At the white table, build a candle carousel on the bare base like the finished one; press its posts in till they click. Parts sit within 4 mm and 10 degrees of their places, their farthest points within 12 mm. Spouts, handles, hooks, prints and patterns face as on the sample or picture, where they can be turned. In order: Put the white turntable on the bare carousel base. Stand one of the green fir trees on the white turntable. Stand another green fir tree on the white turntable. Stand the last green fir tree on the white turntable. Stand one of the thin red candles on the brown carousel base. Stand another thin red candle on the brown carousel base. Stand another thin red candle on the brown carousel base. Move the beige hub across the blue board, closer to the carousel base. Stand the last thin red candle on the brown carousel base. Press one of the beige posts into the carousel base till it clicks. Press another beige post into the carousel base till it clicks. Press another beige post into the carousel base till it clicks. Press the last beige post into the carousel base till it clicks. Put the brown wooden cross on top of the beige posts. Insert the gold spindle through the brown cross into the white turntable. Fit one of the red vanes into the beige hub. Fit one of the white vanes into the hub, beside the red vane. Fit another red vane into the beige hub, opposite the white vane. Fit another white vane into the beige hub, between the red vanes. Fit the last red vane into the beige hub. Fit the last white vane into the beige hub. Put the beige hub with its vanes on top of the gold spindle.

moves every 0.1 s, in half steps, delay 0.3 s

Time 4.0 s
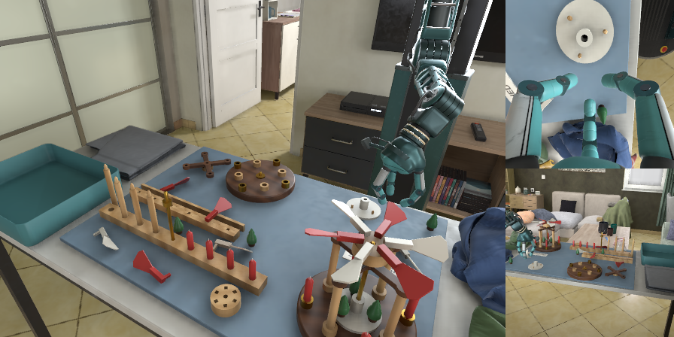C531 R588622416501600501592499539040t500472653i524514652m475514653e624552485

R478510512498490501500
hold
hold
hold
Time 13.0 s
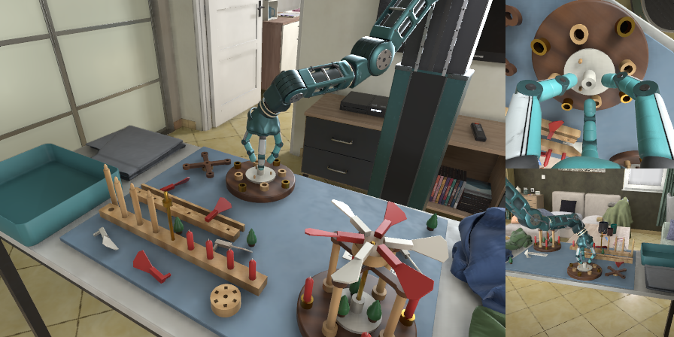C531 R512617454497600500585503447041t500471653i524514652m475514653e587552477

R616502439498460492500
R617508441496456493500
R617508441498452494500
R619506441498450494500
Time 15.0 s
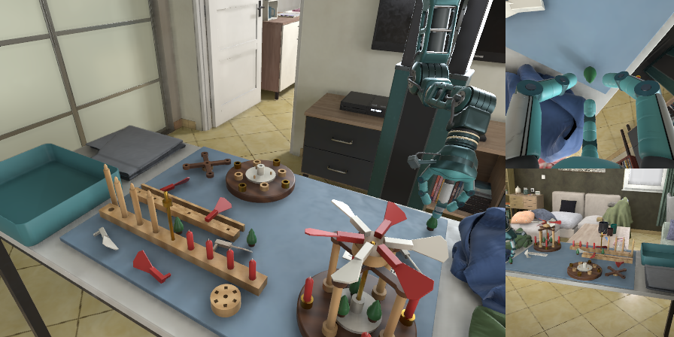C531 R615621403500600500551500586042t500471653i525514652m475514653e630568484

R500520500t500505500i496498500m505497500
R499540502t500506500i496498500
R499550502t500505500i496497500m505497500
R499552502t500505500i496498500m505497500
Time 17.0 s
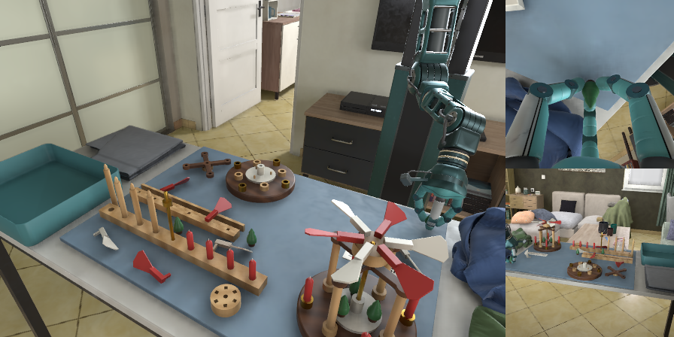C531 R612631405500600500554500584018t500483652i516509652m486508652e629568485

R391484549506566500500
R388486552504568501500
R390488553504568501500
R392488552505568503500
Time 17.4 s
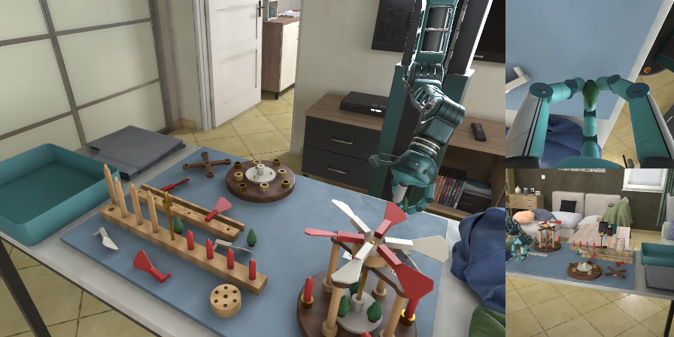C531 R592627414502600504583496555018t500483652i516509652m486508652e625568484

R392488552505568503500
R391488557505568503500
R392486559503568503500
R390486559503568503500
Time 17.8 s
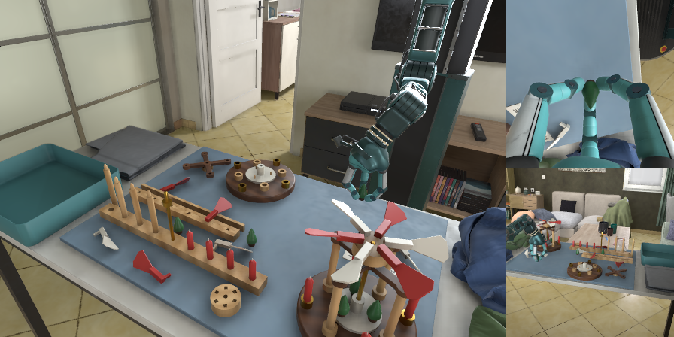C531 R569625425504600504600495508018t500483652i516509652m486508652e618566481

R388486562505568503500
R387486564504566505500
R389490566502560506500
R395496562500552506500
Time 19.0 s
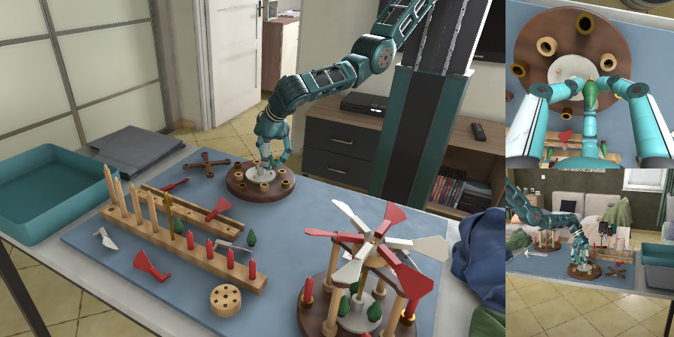C531 R516621454500600500563500422018t500483652i516509652m486508652e583548474

R502508499
R502514499501500502500
R502514499
R502510499
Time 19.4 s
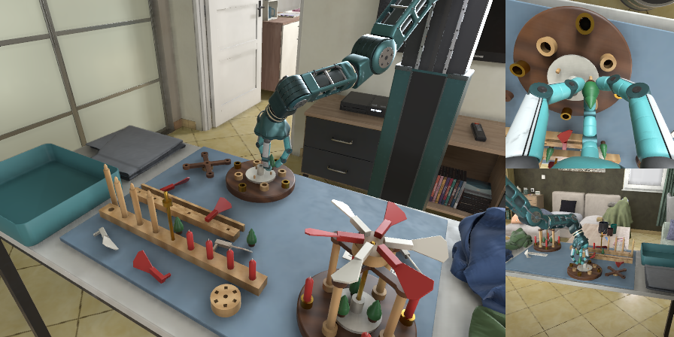C531 R517622454500600500563500422018t500483652i516509652m486508652e583548474

R500508500
R500508500
hold
hold
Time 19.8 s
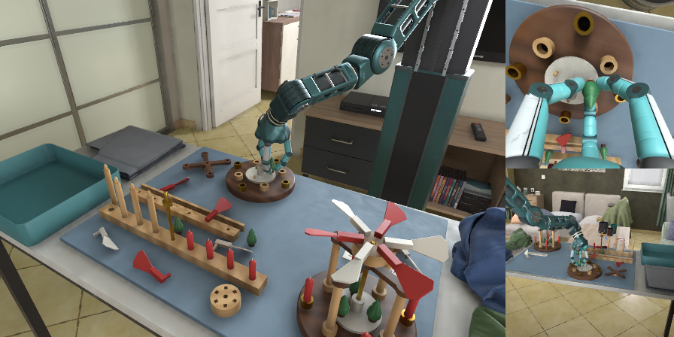C531 R517625454499600500563501422018t500483652i516509652m486508652e583548473

hold
R500506500
R500510500
R500512500
R500512500
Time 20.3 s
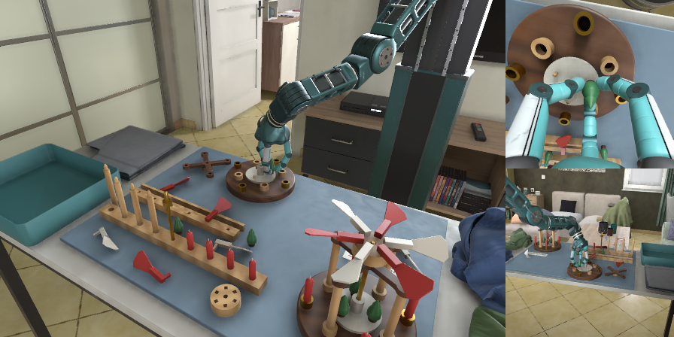C531 R517626454499600500563501422018t500483652i516509652m486508652e582548473

hold
hold
R500502500t500509496i488493494m512493493
R500500500t500503499i496498498m504498498
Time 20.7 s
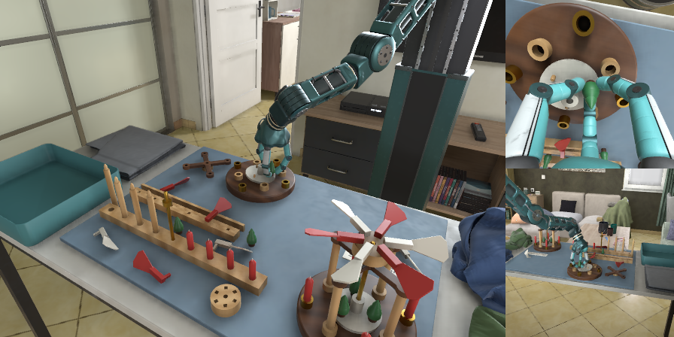C531 R517627454499600500563501422018t500484652i516509652m486508652e581547472

Rt500499500i501500500m499500500
Rt500499500
Rt500498500i501501500m499501500
Rt500498500i502501500m498501500
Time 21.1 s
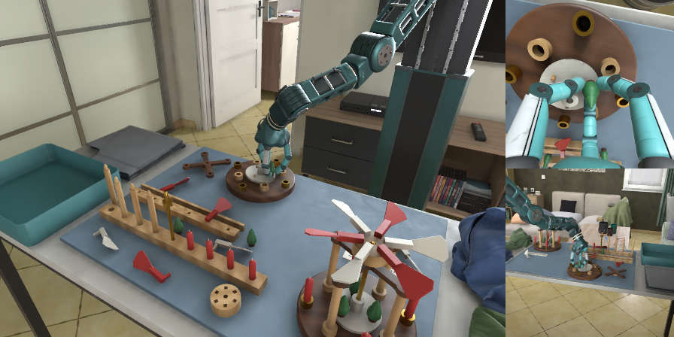C531 R517627454499600500563501422020t500483652i517510652m485509652e581547473

Rt500494500i505503500m494503500
R500498500t500490500i508504500m491505500
R500486500
R500472500i505503500
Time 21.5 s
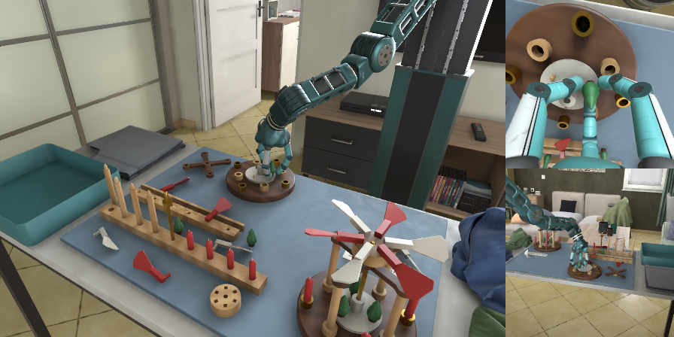C531 R517627454499600500563501422026t500479652i519511652m482510652e581547473

R500450500i502501500
R502438501
R508444500499496498500
R518460499499492496500
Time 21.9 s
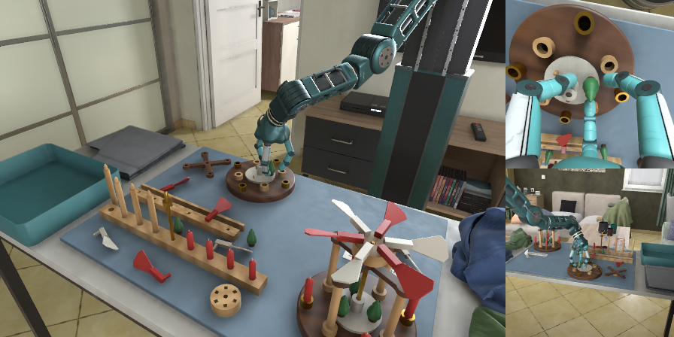C531 R517621454499600500563501422042t500471652i526515652m475514652e583549474

R541474497499478496500
R562486498498466494500
R574494498498456494500
R576494498497454497500
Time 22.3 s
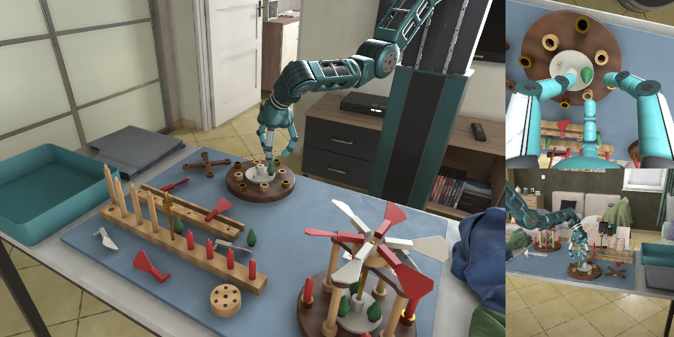C531 R521612454500600499569499427042t500471652i526515652m475515653e589554477

R562496500497462497500
R543498499497472497500
R520500497499484498500
R506500498
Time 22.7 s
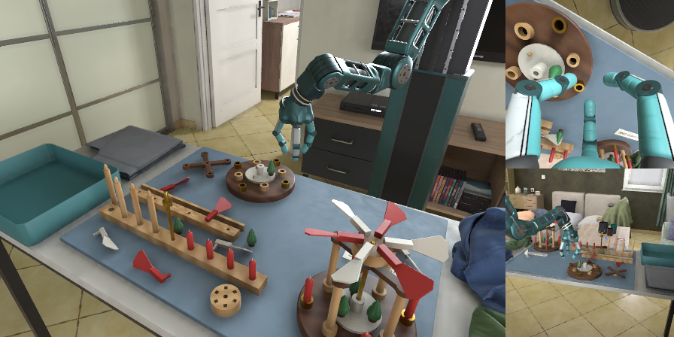C531 R536610454503600499587496451042t500471652i526515652m475515653e603563483

hold
hold
B503500496
B511500485
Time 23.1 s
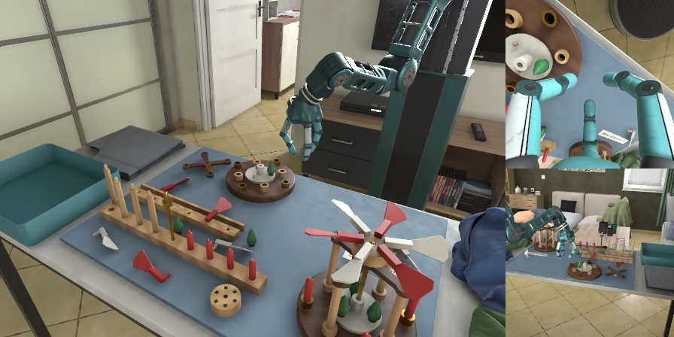C531 R539610453504600499590496458042t500471652i526515652m475515653e605564485

B522499468
B534499452
R491504496 B543498441
R491504498 B549497433
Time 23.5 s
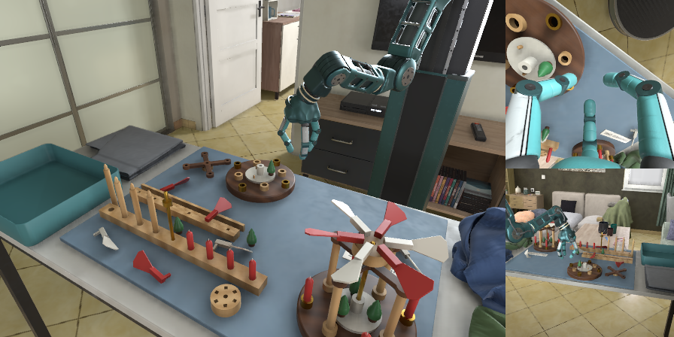C531 R534610455504600498588496453042t500471652i526515652m475515653e601564483

B551497428
B551497430
B547497435
B541498443
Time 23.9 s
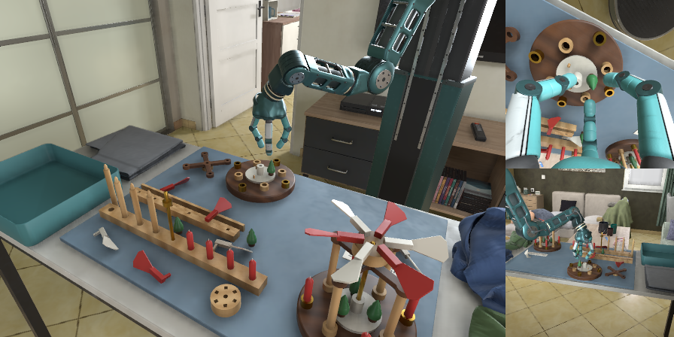C531 R509610463504600498578496438042t500471652i526515652m475515653e581564478

B532498457
B521499472
R506498500
R508496498 B505499506
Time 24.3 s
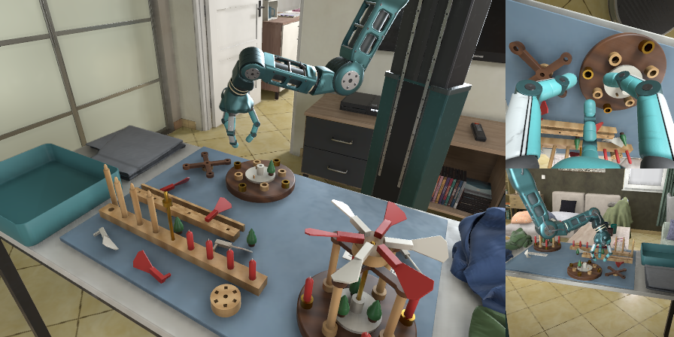C531 R489611474504600497566495425042t500471652i526515652m475515653e563564476

R508496500 B509500521
B518500536
R494504493 B526501549
B533501560
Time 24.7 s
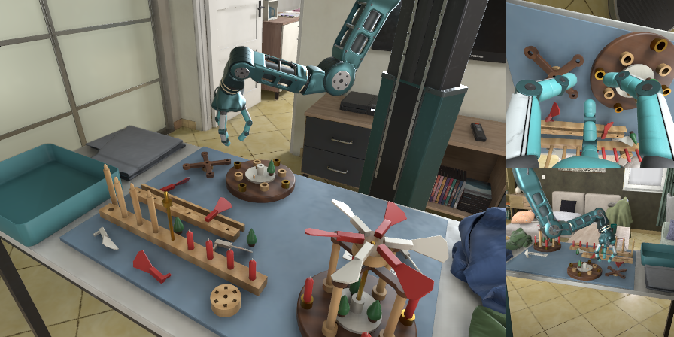C531 R487610472503600497566495425042t500471652i526515652m475515653e559564474

B537502569
B540502575
R504498499 B541503578
B541503578
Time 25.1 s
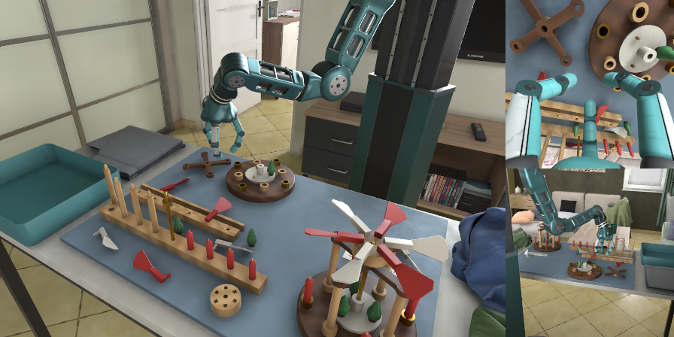C531 R480611445504600497578495437042t500471652i526515652m475515653e552564459

B540503575
B537502569
B532502561
B527502551
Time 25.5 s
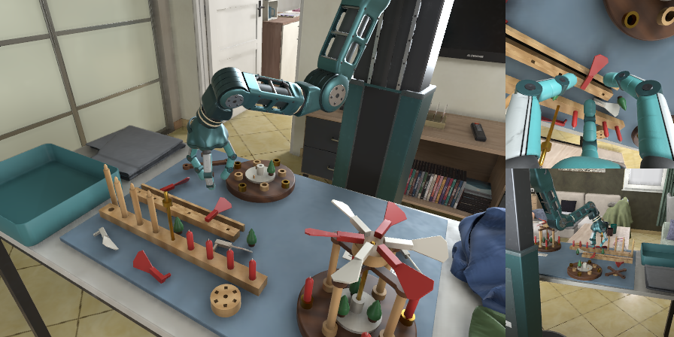C531 R479610408504600499590495456042t500471652i526515652m475515653e546564438

B520501538
R502498506 B513501522
hold
hold
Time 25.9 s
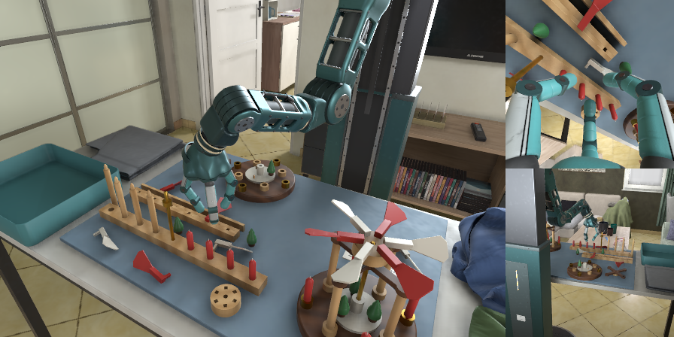C531 R483611382505600500595496470042t500471652i526515652m475515653e545564423

R499498504
hold
hold
hold
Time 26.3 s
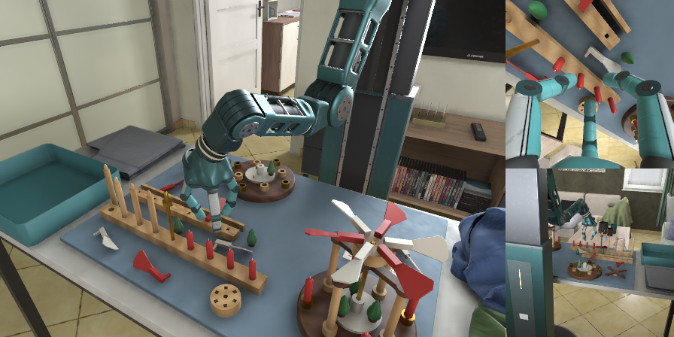C531 R484610381505600499596495472042t500471652i526515652m475515653e544564421

R522512504500486500500 B500500500
R545526513499468502500
R569538527499454504500
R582540534500448506500
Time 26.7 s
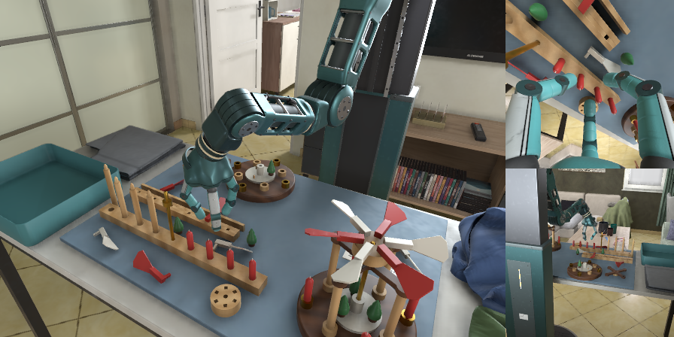C531 R485611381505600499597495475042t500471652i526515652m475515653e546564422

R573534532500454506500
R551526521499466504500
R525516510500482500500
R507506504
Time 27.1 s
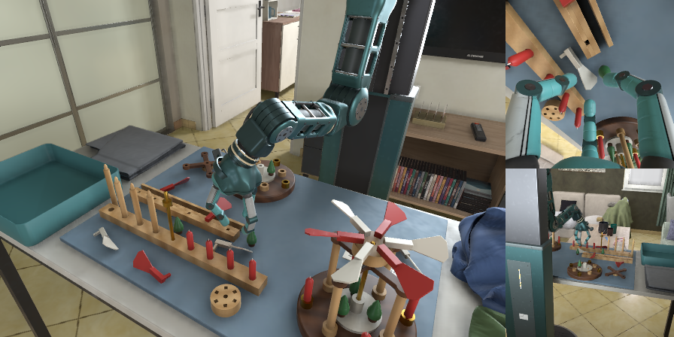C531 R500619387500600500600500509042t500471652i526515652m475515653e561569437

R500500500500500500500
hold
hold
R500518500t500502500i498499500m503499500
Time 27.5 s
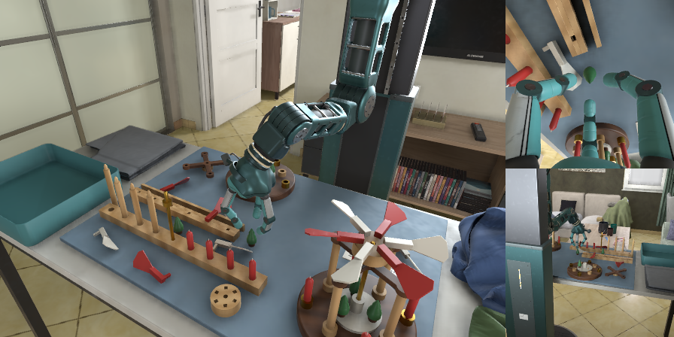C531 R503621388500600500599500517042t500471652i526515652m475515653e564570440

R500538500t500505500i496498500m504497500
R500550500
R500550500t500505500i496498500m504497500
R500540500t500505500i496498500m504497500
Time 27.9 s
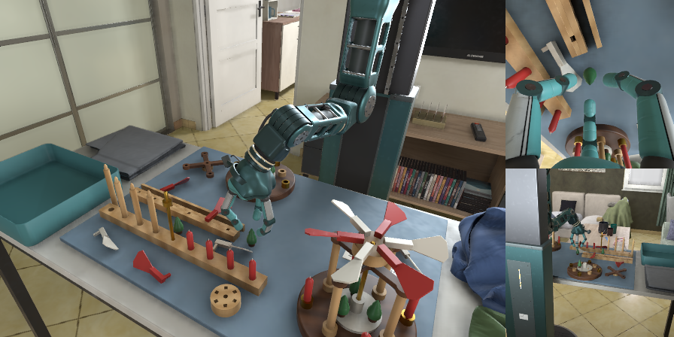C531 R503625388500600500599500517039t500473652i524514652m477514653e565570440

R500528500i496498500m504497500
R500514500t500505500i496498500m505497500
Rt500504500i496498500m505497500
Rt500505500i496498500m505497500
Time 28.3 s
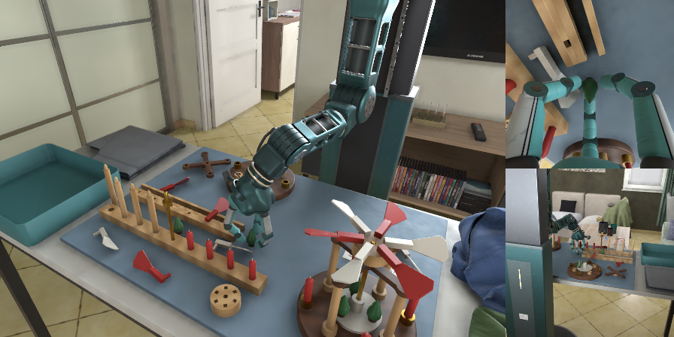C531 R503633388500600500599500517027t500479652i520512652m481511653e564570440

Rt500501500i499500500m501499500
Rt500505498i494496497m507496496
Rt500509495i488493493m513492492
Rt500513494i484490491m517490490
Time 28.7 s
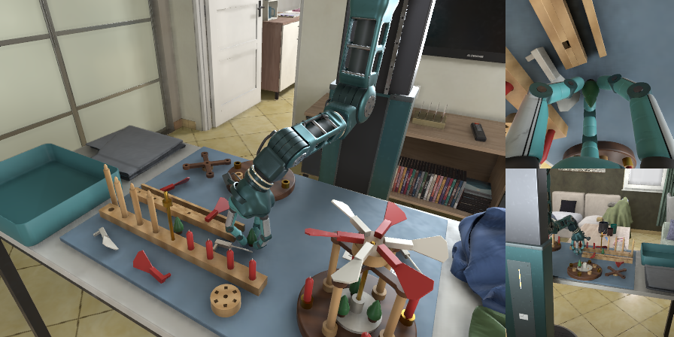C531 R503634388500600500599500517021t500482653i518510653m484509653e564570440

Rt500512494
R501496502
R502480508498504499500
R505464519498514499500
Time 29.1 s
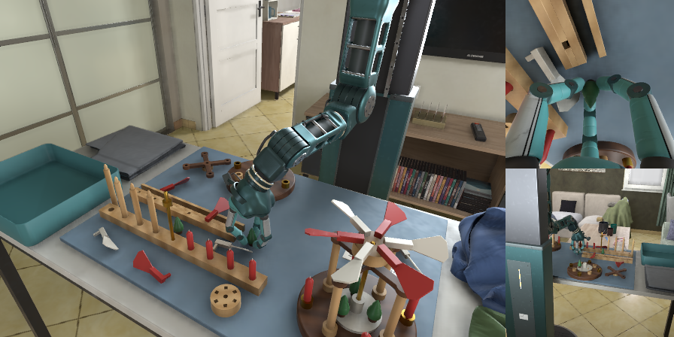C531 R503634388500600500599500517018t500483652i516509652m486508652e564570440

R507458550499532498500
R509464578499550498500
R505474594501562498500
R500482599501566498500
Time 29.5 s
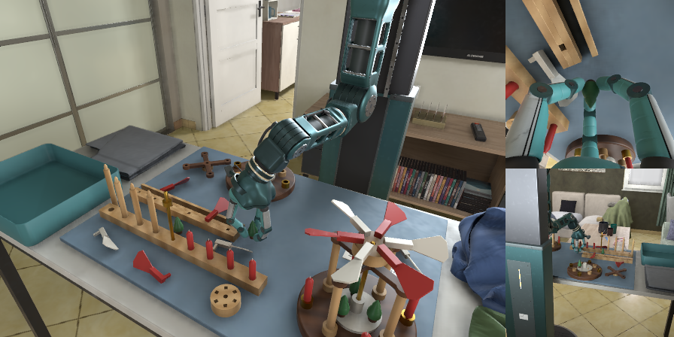C531 R504628393501600499600499505018t500483652i516509652m486508652e567570443

R498488598502570499500
R497490596504570501500
R496492592504570501500
R498494590504570501500
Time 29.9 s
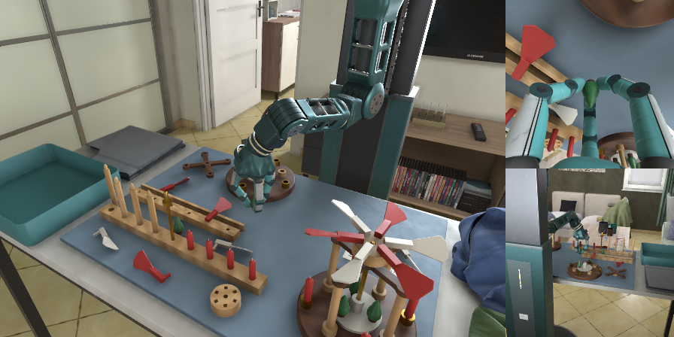C531 R505623414501600498591498459018t500483652i516509652m486508652e572570447

R499496587502570501500
R500496583502570501500
R498498575502566499500
R498500567502560499500
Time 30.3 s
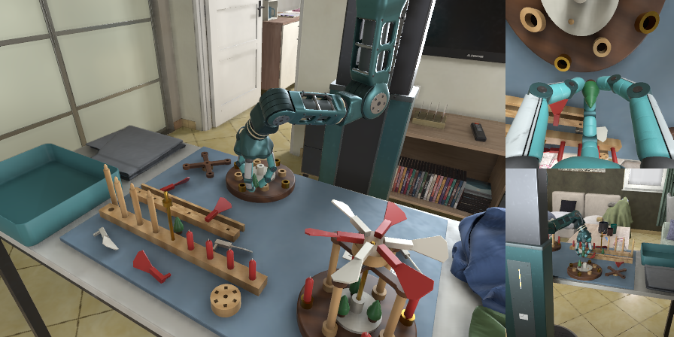C531 R504622433500600499560499420018t500483652i516509652m486508652e574569447

R500502552502548499500
R501502535502534499500
R501500518502518499500
R500500506
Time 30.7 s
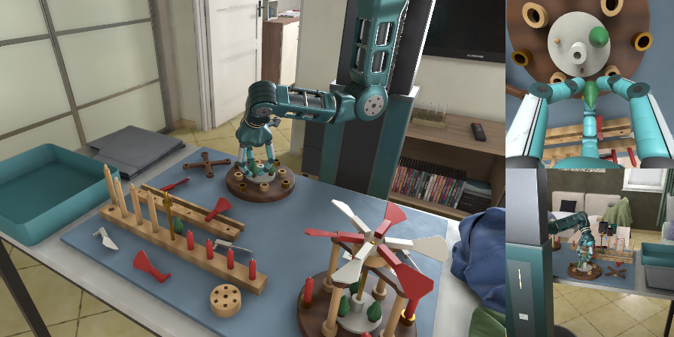C531 R504622447500600499520499402018t500483652i516509652m486508652e572570445

hold
hold
R499506498502498499500
R499512498
R499512498502500499500
